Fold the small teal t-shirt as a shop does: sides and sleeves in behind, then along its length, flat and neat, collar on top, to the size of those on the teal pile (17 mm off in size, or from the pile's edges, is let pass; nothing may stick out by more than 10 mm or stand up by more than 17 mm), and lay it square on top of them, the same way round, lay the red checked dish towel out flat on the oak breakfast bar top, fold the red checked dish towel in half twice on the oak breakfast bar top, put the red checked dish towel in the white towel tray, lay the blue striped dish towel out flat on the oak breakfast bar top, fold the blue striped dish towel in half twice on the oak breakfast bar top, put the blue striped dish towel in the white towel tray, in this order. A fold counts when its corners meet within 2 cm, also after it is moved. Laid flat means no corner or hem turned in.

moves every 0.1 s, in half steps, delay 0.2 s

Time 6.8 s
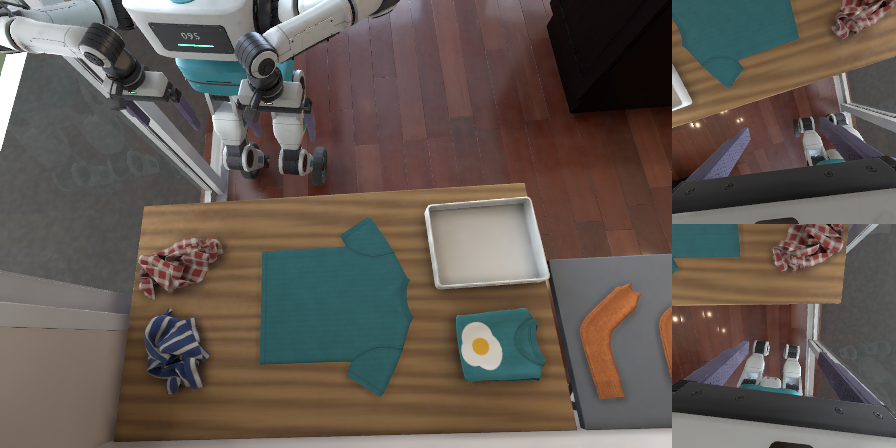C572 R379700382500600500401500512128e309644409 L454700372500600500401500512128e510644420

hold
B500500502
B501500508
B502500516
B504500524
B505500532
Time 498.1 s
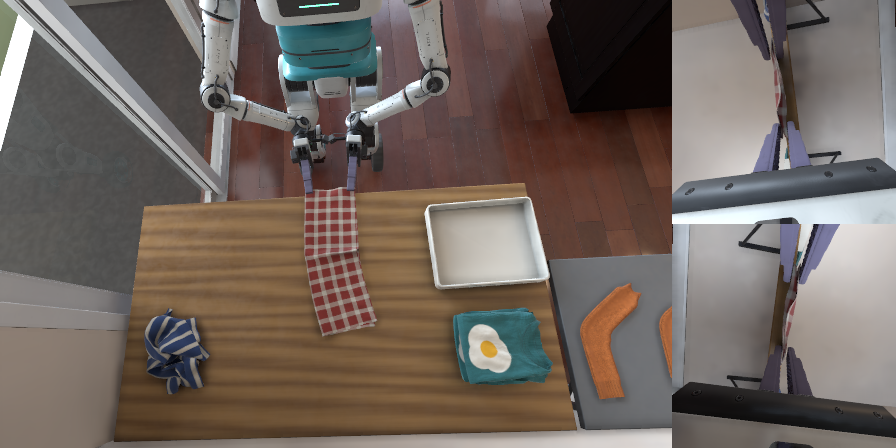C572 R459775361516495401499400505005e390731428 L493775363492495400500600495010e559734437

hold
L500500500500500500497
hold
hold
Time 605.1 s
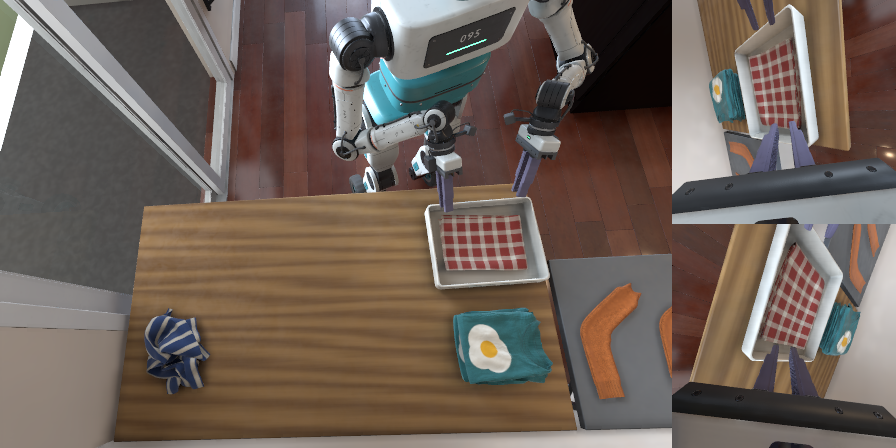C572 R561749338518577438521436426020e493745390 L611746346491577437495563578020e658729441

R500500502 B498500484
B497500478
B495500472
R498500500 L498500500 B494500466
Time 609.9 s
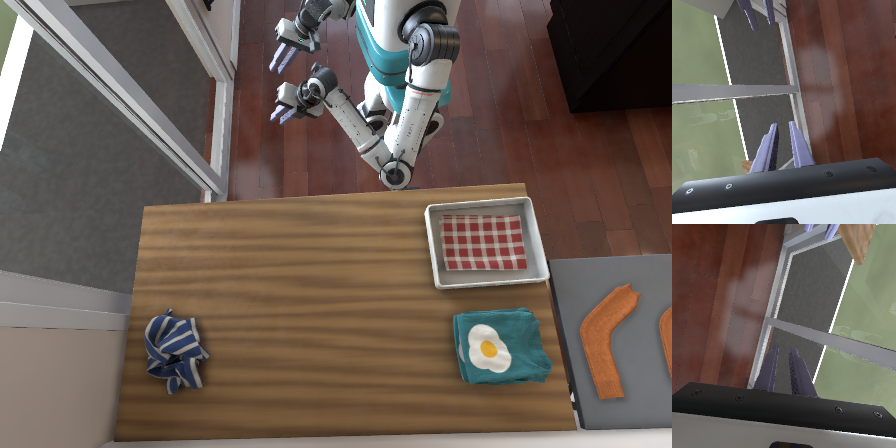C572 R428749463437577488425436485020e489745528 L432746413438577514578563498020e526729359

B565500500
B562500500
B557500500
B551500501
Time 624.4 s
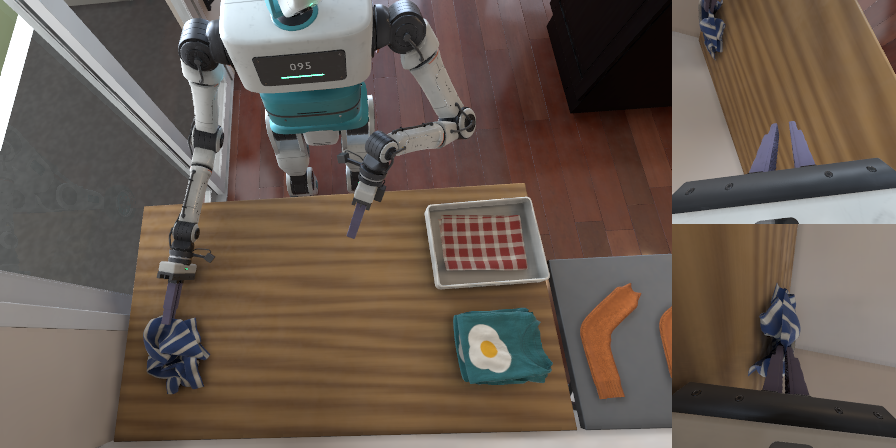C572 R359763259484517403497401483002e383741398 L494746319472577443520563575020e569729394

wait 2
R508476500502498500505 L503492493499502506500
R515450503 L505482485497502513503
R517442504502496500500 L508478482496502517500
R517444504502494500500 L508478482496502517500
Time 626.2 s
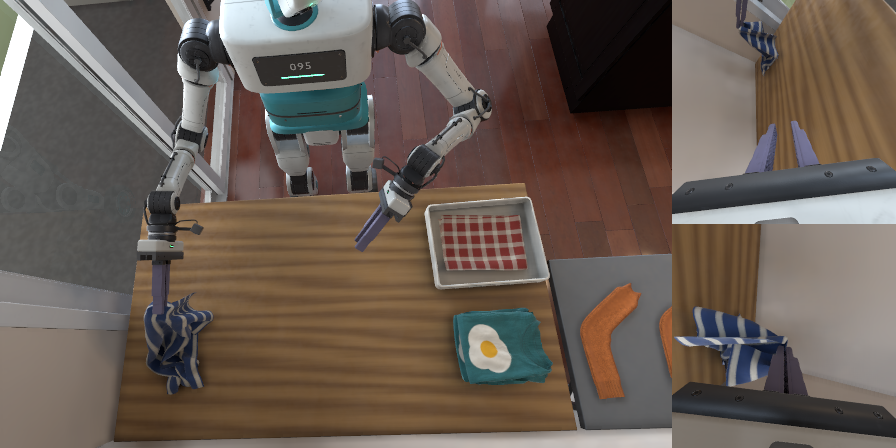C572 R379717263500523403500403477002e373737396 L499731306441554439496573568027e579724402

R539428510502490500500 L508480482498502517500
R541428509502490500500 L507478484498504517504
R541430511502490500500 L505474487504506518500
R541430511502488500500e496474456 L502472491511506520505
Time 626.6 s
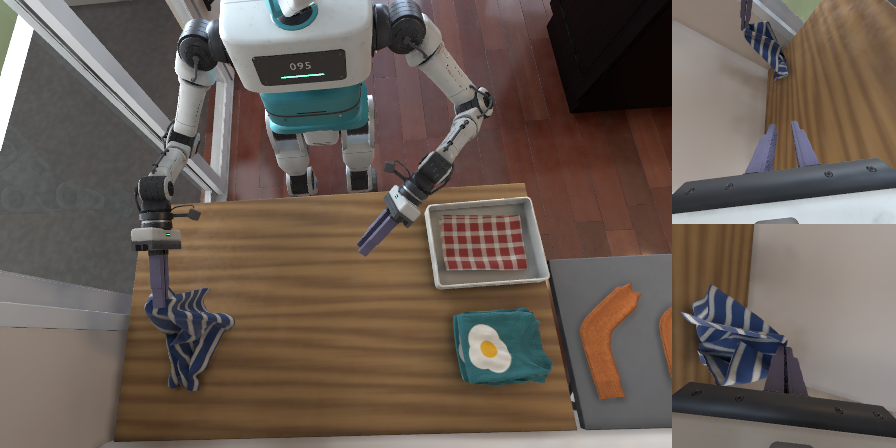C572 R389699266508525404502403475002e368730387 L500725302433543440488574566027e580723404

R546434514500488500500 L500470492513508522500
R551440517500488500500 L498470492513510522500
R553440519500488500500 L501470494515510519500
R555440518500488500500 L501470494515508519500
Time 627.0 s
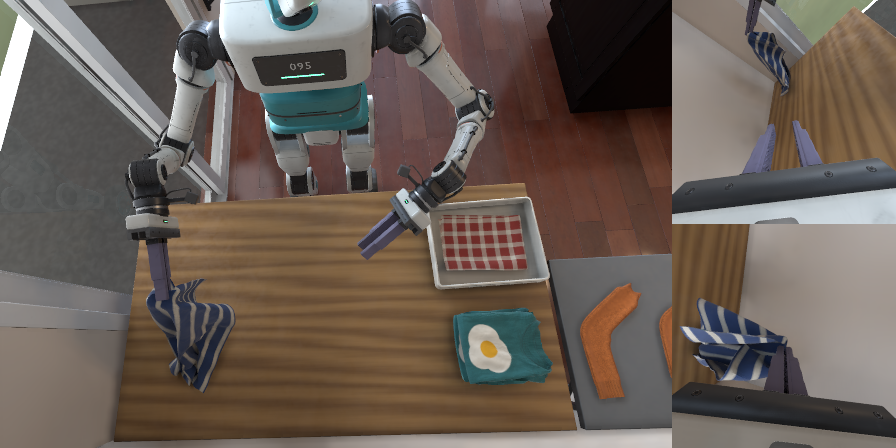C572 R399684269516526405504403475002e368725377 L500719300423537448481565574032e580722399

R556440520500490500500 L500470492513508522500
R556442520500488500500e520470452 L500470492513510522503
R555442518500488500500 L501470494515510519500
R555442518500488500500 L501470494515508519504
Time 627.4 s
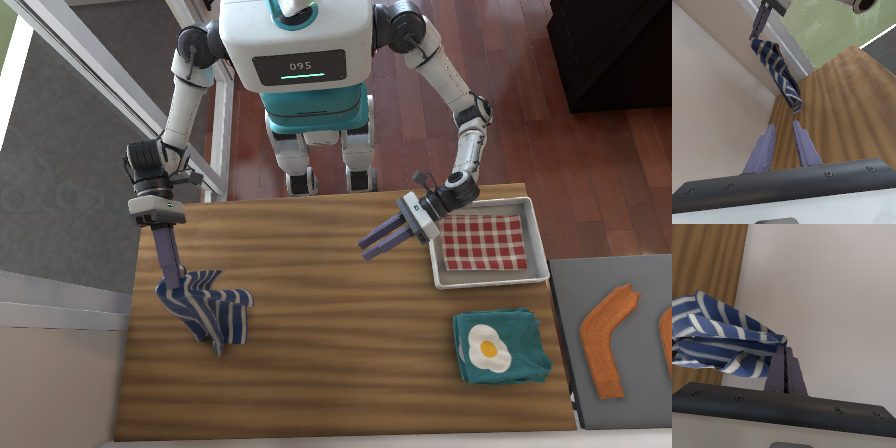C572 R412671273524526406507403475002e371718367 L501712298414529457477553582032e577722393

R556440520500488500500 L500470492513508522500
R556440520500488500500 L500472492513508522500
R555442518500488498500 L500472492515510521500
R553442519500488498500 L500470492515510519500
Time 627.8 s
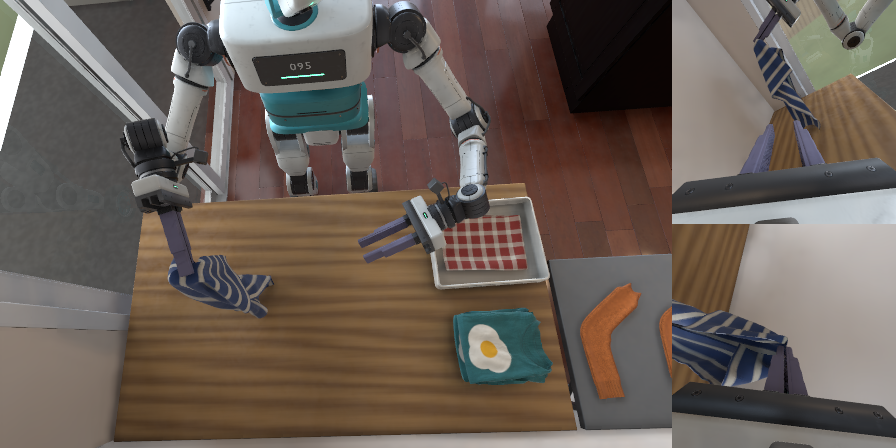C572 R422660277531526409509403475002e374711359 L501706297409520465476541588036e575721389

R553442519500488500500e534454462 L501470494513508520500
R555440518498488500500 L501470494513508522504
R558440520498488500500 L500470492515508521500
R551446517500490500500 L500474492515508519500
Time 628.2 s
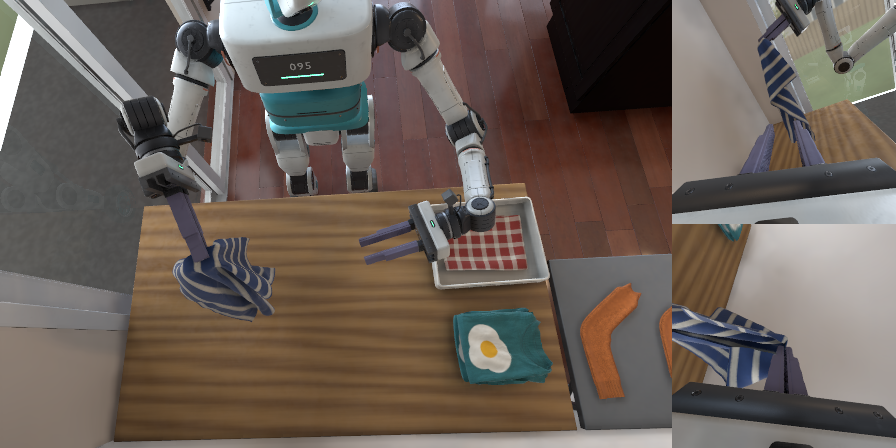C572 R435647281539526412510403476002e380700350 L501700295404509474477527593036e572721384

R529468512500494500500 L499484496
R509488504 L500496500501502504500
hold
hold
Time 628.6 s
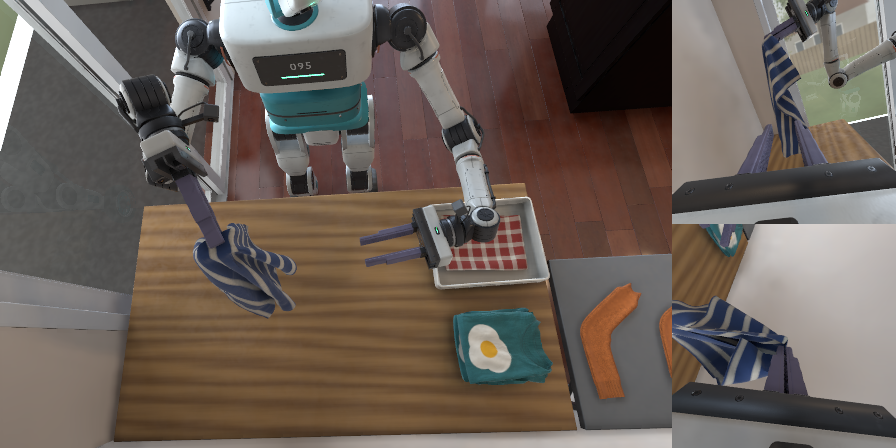C572 R444637284544526414512403477002e386690344 L501695294402500479479517596040e568720379

hold
hold
hold
hold
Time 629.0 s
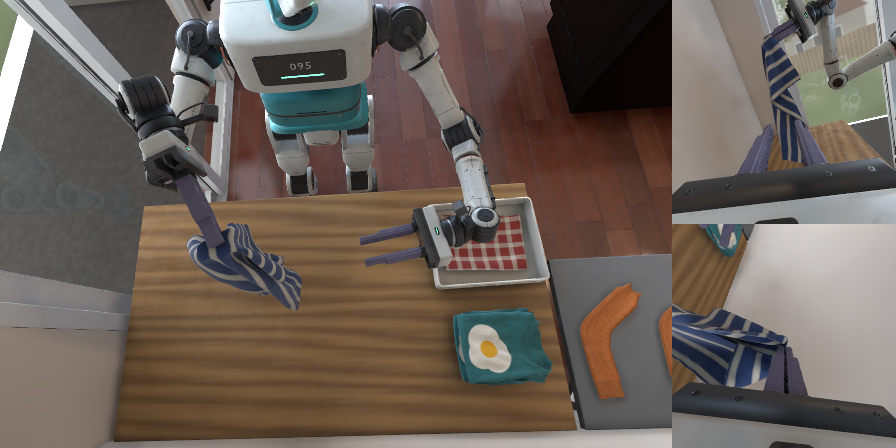C572 R443637284544526414512403477002e386690344 L501695294402500479479518596040e568720379

hold
hold
hold
hold
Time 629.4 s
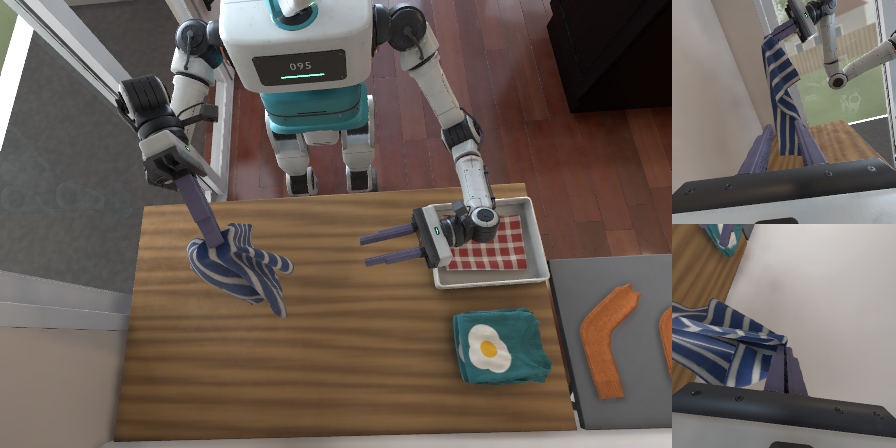C572 R443637284544526414512403477002e386690344 L501695294402500479479518596040e568720379

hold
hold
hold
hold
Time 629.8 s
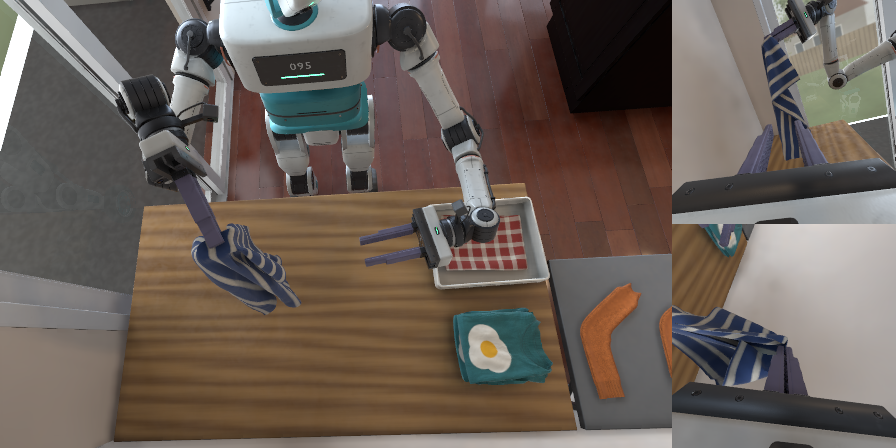C572 R443637284544526414512403477002e386690344 L501695294402500479479518596040e568720379

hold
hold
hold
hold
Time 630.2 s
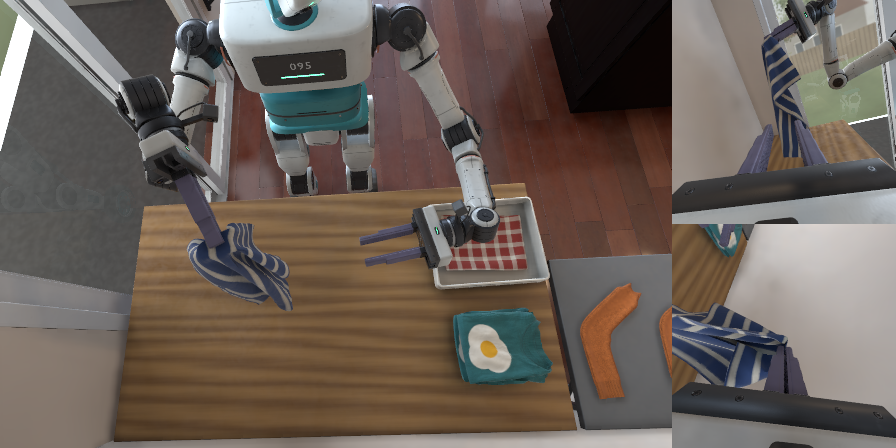C572 R443637284544526414512403477002e386690344 L501695294402500479479518596040e568720379

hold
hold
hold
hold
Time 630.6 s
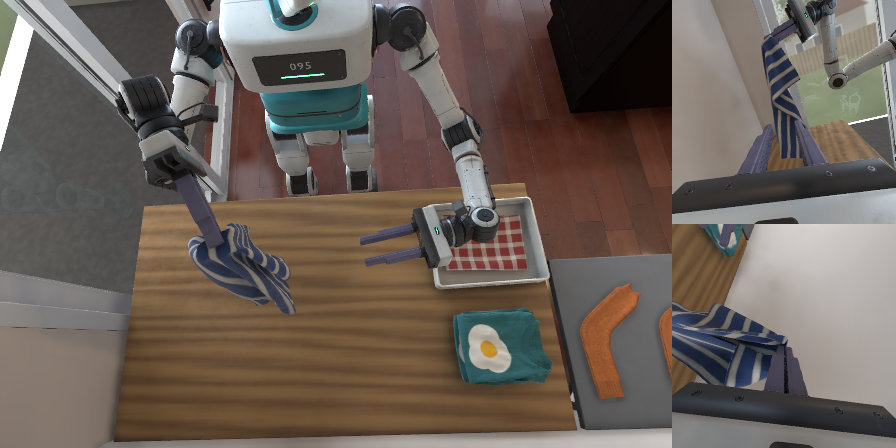C572 R443637284544526414512403477002e386690344 L501695294402500479479518596040e568720379

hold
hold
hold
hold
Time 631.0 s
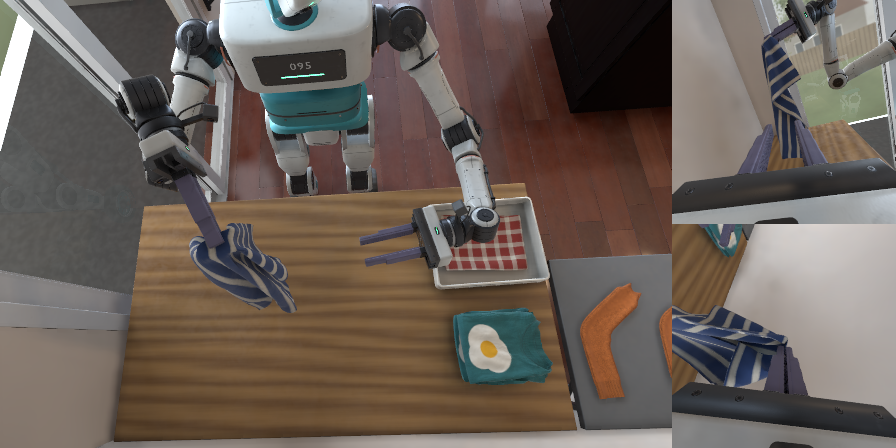C572 R443637284544526414512403477002e386690344 L501695294402500479479518596040e568720379

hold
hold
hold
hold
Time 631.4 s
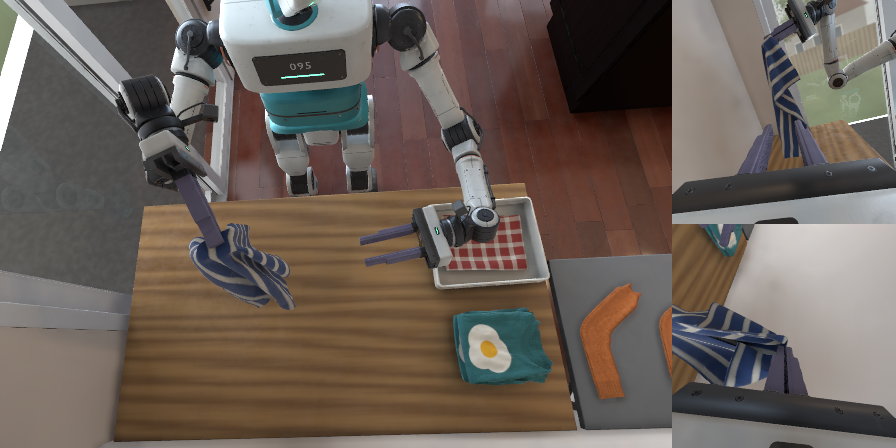C572 R443637284544526414512403477002e386690344 L501695294402500479479518596040e568720379

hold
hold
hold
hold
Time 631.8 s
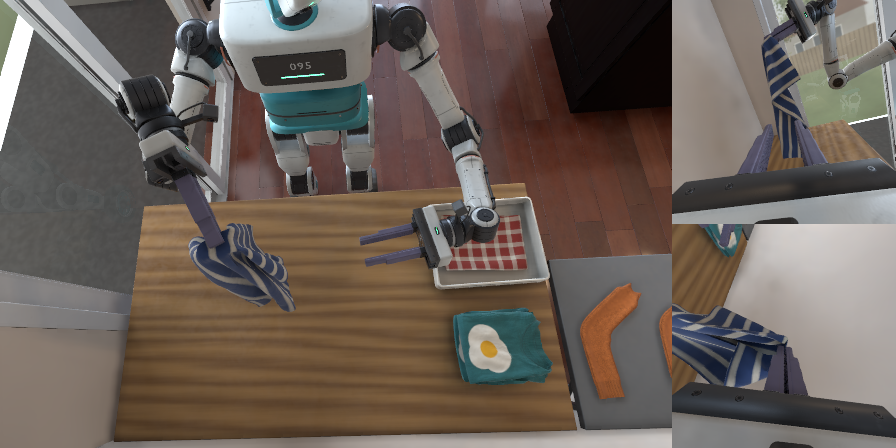C572 R443637284544526414512403477002e386690344 L501695294402500479479518596040e568720379

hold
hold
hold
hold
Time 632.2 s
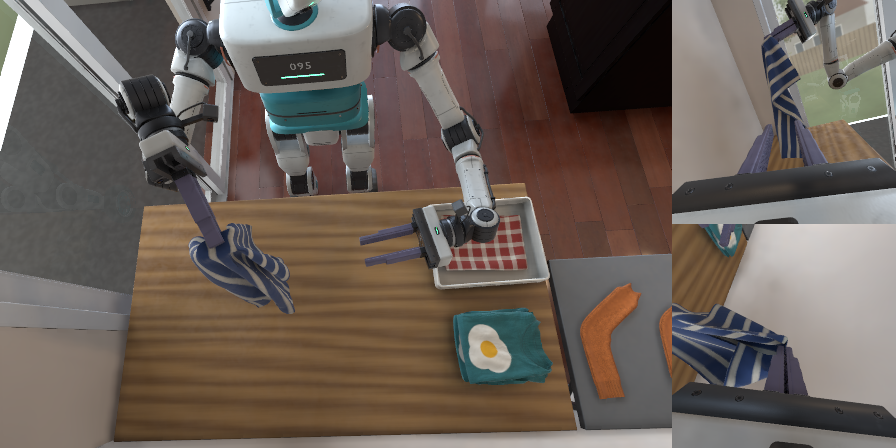C572 R443637284544526414512403477002e386690344 L501695294402500479479518596040e568720379

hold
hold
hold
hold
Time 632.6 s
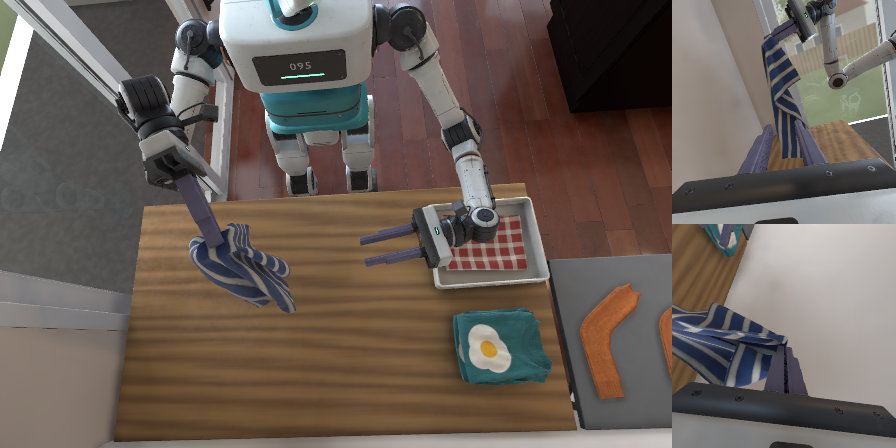C572 R443637284544526414512403477002e386690344 L501695294402500479479518596040e568720379

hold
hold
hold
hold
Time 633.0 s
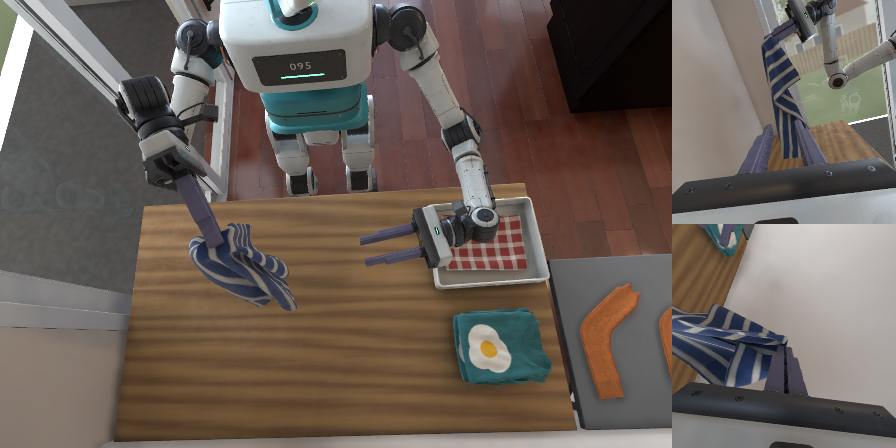C572 R443637284544526414512403477002e386690344 L501695294402500479479518596040e568720379

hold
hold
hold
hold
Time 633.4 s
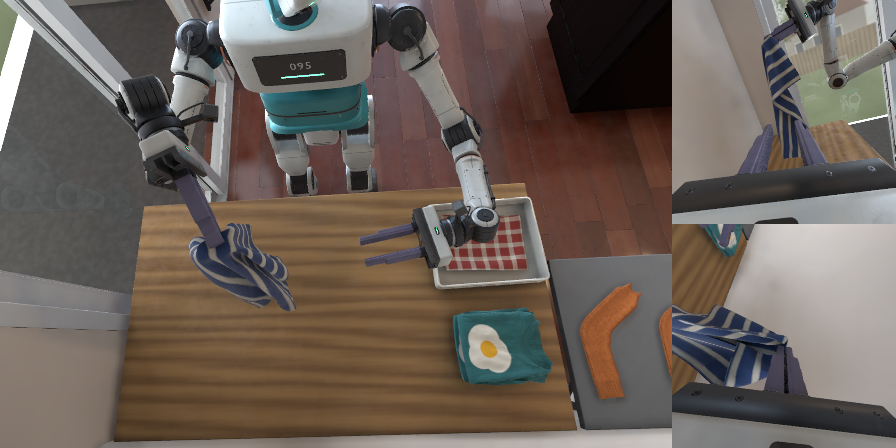C572 R443637284544526414512403477002e386690344 L501695294402500479479518596040e568720379

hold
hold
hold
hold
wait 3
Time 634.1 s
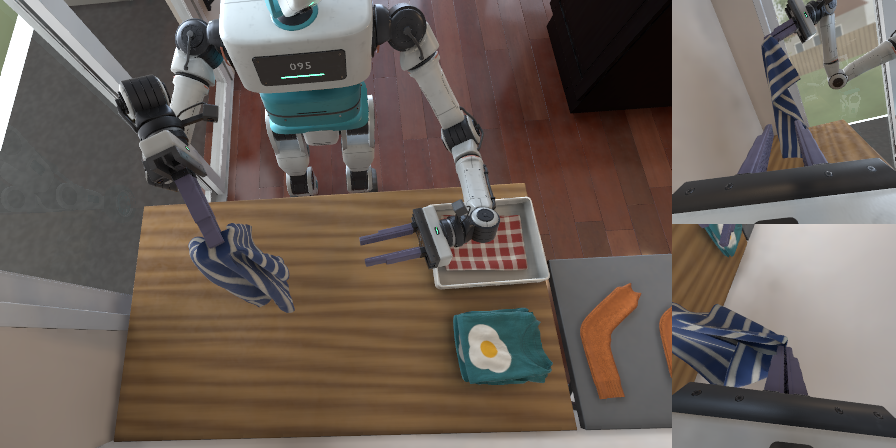C572 R443637284544526414512403477002e386690344 L501695294402500479479518596040e568720379

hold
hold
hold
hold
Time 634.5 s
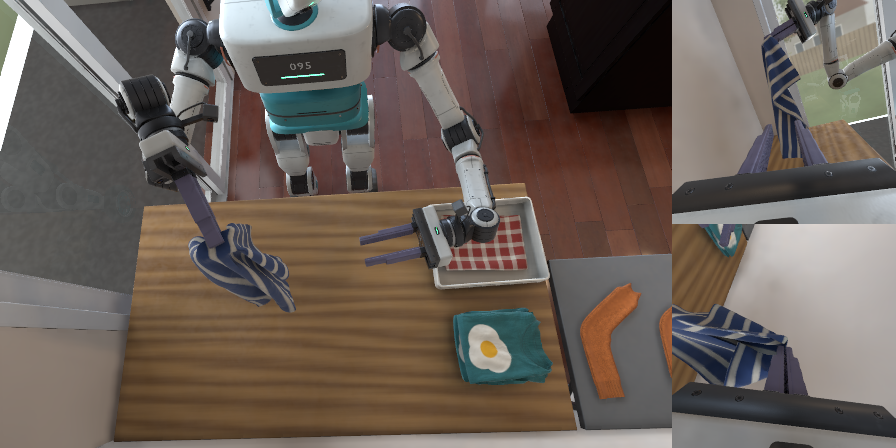C572 R443637284544526414512403477002e386690344 L501695294402500479479518596040e568720379

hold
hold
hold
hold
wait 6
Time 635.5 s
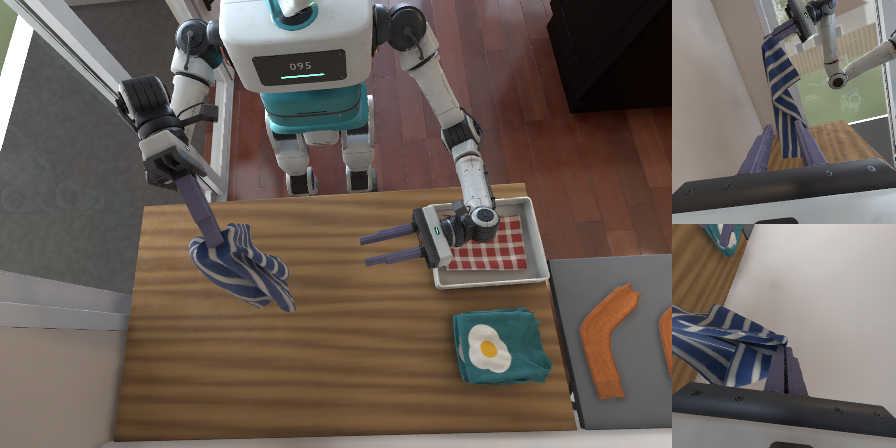C572 R443637284544526414512403477002e386690344 L501695294402500479479518596040e568720379

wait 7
R500500498 L498498498502498500500
R501500496500502500500 L495496497
R500502492500506500500 L493494495502496500500
R501502487500510500500 L488492492504492499500
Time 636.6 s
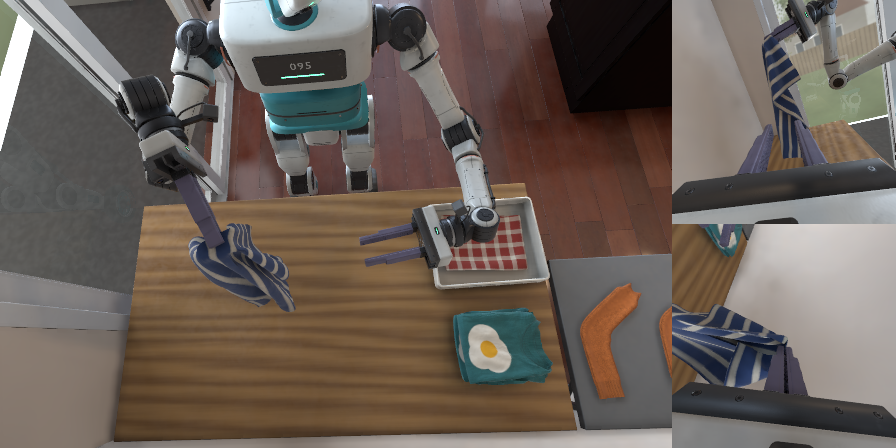C572 R443637284544526414512403477002e386690344 L501695294402500478478517596040e568720379

R500502484500512500500 L483490489503490497500
R502502479500512500500 L481488488505488497500
R501502477500516500500 L478484484506486499500
R500502473500518500500 L475482481508484498500
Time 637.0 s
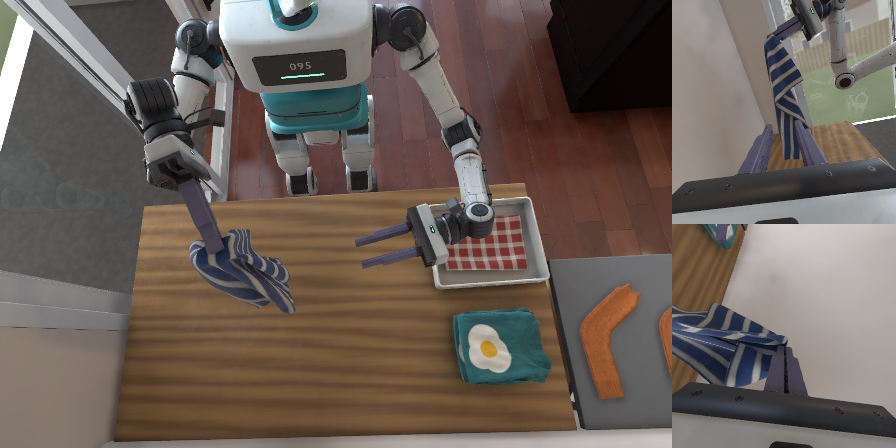C572 R443638281537526411510403476002e388689343 L497693292404502472473515595040e569720380

R502502471500520500500 L471480480507484496500
R501504467500522500500 L469480480507482496497
R502502465498522500500 L469478478510480498500
R502502465498522500500 L469476478510480498500
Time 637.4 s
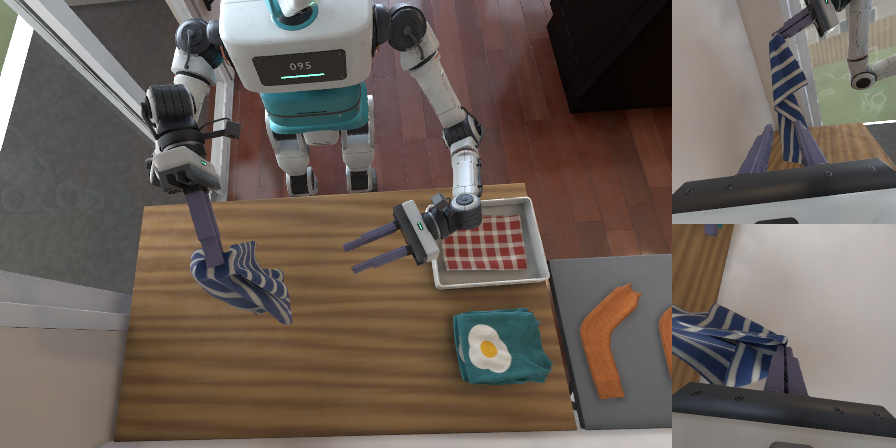C572 R444639274524526407506403475002e392686342 L491689288408506461462510592040e569719379

R502504465500524500500 L464476477510480498500
R500504465500524500500 L464476477510478498496
R502504465500524500500 L466474477509478496500
R502504463500524500500 L467476479509480496500
